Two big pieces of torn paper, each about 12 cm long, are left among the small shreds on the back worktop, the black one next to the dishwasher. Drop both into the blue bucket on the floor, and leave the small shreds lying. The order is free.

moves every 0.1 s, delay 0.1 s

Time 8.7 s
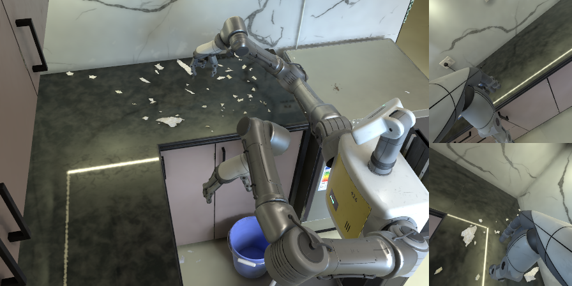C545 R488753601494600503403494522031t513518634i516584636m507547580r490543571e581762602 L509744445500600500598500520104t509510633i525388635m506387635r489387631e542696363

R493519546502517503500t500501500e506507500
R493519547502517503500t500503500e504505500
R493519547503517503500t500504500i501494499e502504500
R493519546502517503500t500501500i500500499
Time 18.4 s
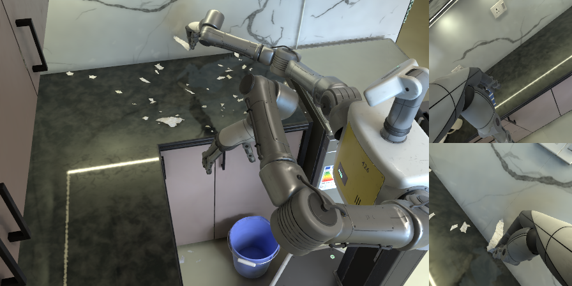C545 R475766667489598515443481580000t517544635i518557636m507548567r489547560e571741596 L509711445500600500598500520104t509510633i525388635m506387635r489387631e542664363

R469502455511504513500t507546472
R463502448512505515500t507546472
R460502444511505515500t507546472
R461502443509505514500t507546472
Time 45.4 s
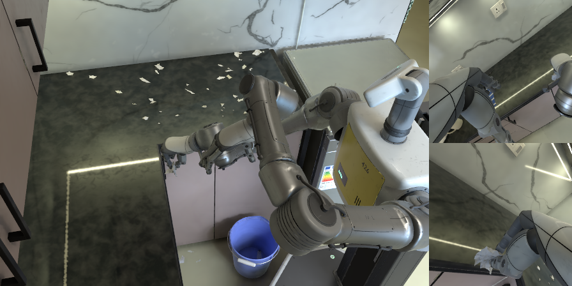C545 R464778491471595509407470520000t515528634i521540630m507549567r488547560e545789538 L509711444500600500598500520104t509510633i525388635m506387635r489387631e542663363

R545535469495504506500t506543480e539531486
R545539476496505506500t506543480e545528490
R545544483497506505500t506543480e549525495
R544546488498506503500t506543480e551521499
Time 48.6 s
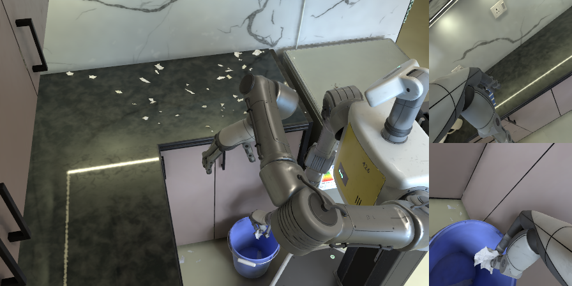C545 R551933533502600507429497570000t515529634i521540630m507549567r488547560e606809535 L509711445500600500598500520104t509510633i525388635m506387635r489387631e542664363

R500499499t502526491i503486491m500501498
Rt502520494i502492495m500501499
Rt501518496i501494497m500500501
Rt501511498i499509503m500499505r501498504
Rt500501500i496528506m500499508r501495508
Rt499497500i495539507m500498511r501498507
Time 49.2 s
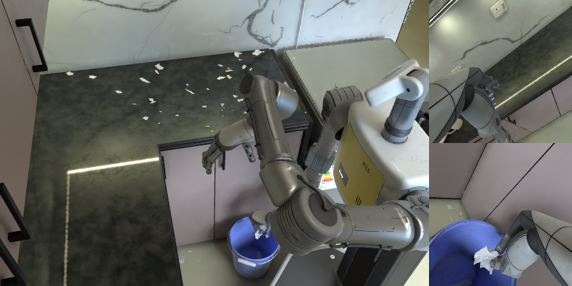C545 R551933533502600507429497570001t515531634i520548633m507548570r489545563e606809535 L509711445500600500598500520104t509510633i525388635m506387635r489387631e542664363

Ri496531502r500499506
Ri498515499m500498505r500500506
Ri500503499m500500502
Rm500500502
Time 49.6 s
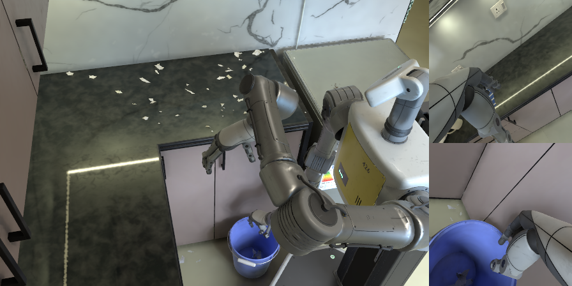C545 R551933533502600507429497570020t514525634i516577635m507546579r489543571e606809535 L509711445500600500598500520104t509510633i525388635m506387635r489387631e542664363

hold
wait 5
R499500500500500501500
hold
hold
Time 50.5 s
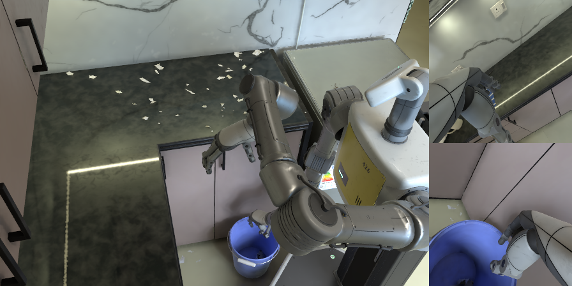C545 R550933533501600507429496570021t514525634i516577635m507547580r489543572e605809534 L509711445500600500598500520104t509510633i525388635m506387635r489387631e542664363

hold
R495488492502501500500t500497500i500503500
R490476484504501500500t499493500i500506500
R486466476506500501500t499490500i500509500e507498504
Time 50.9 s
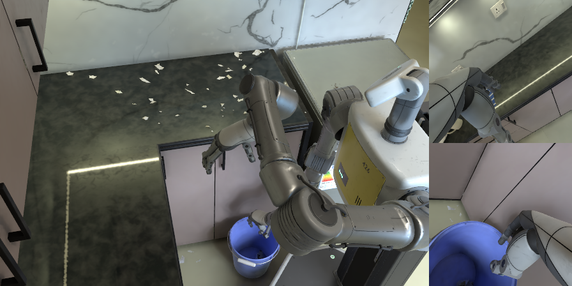C545 R549930531501600508430495571023t514524634i516578635m507547580r489543572e607809535 L509711445500600500598500520104t509510633i525388635m506387635r489387631e542664363

R484461472508500502500t498489500i500511500
R483460472509501502500t499492500
R484461473509501501500i500505500
R486465475507500501500
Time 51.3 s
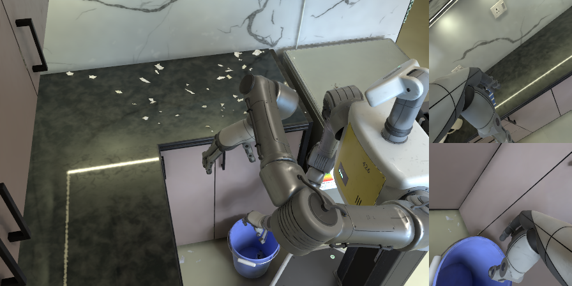C545 R542914520500598519430486570040t512512634i516590635m507547580r489543572e609809533 L509711445500600500598500520104t509510633i525388635m506387635r489387631e542663363

R488469479506500501500
R491474483505500501500
R493480487503500501500
R496488493502500501500
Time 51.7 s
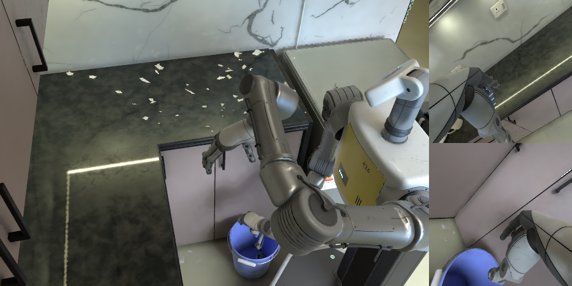C545 R537901512499596527431480569041t512511634i516591635m507547580r489543572e610810530 L509711445500600500598500520104t509510633i525388635m506387635r489387631e542663363

R498495497
R500499499
Re496500502
hold
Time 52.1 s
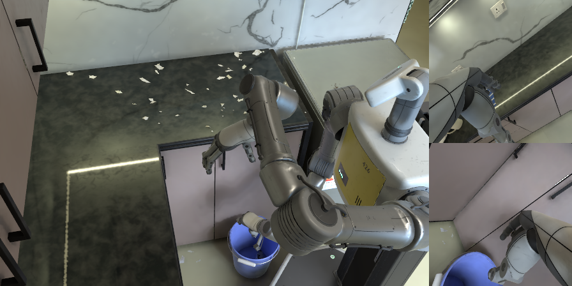C545 R536899511498596528431479569041t512511634i516591635m507547580r489543572e609810530 L509711444500600500598500520104t509510633i525388635m506387635r489387631e542663363

hold
hold
hold
hold
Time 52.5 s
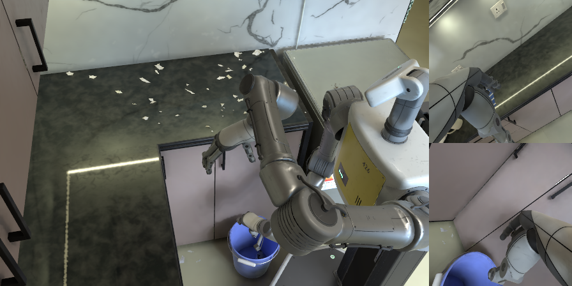C545 R536899511498596528431479569041t512511634i516591635m507547580r489543572e609810530 L509711444500600500598500520104t509510633i525388635m506387635r489387631e542663363

hold
hold
hold
hold
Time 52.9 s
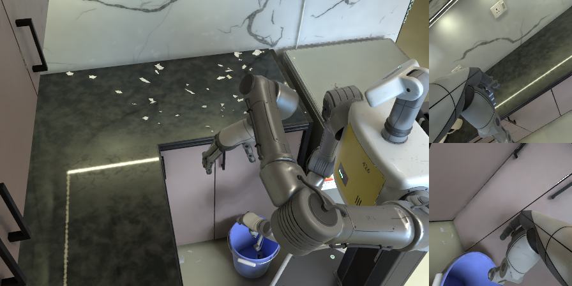C545 R536899511498596528431479569041t512511634i516591635m507547580r489543572e609810530 L509711444500600500598500520104t509510633i525388635m506387635r489387631e542663363

hold
hold
hold
hold
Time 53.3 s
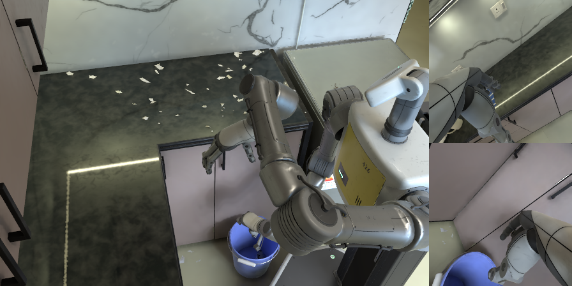C545 R536899511498596528431479569041t512511634i516591635m507547580r489543572e609810530 L509711444500600500598500520104t509510633i525388635m506387635r489387631e542663363

done
